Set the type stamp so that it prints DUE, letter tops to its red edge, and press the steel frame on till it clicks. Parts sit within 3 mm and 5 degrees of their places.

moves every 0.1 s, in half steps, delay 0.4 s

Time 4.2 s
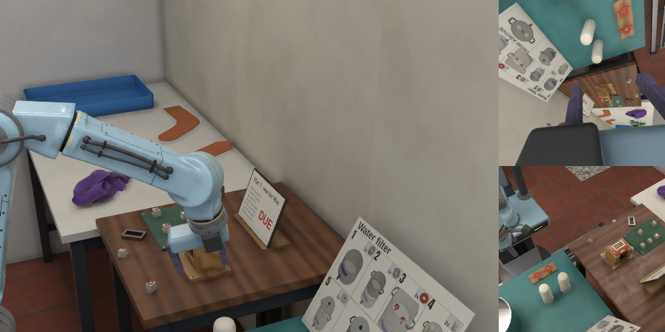C525 R487671527519595524403521492072e402594501

hold
B500503500
B500509500
B500519500
B500528500
B501538500
B501545500
B500552500
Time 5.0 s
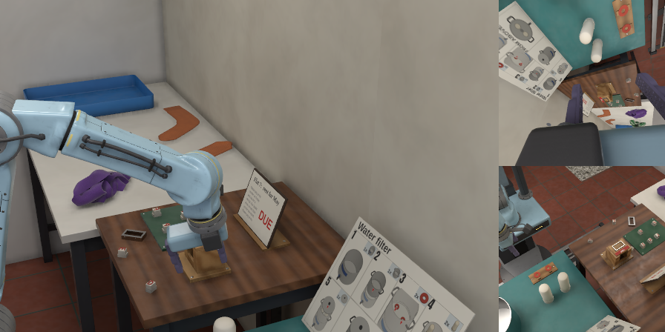C525 R486671529519595524403521492072e401594503

B501557500
B501561500
B500565500
B501566500
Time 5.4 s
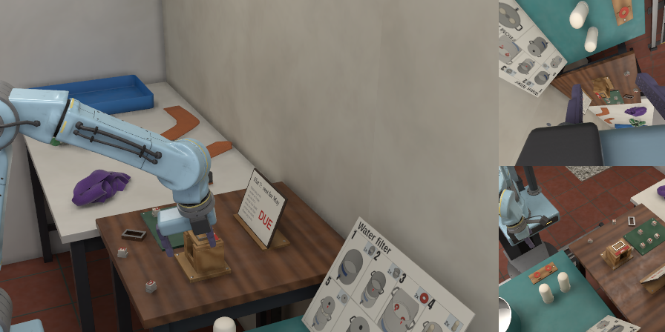C525 R479671545519595524403521492072e395594517

B501566500
B501564500
B501563500
B500558500
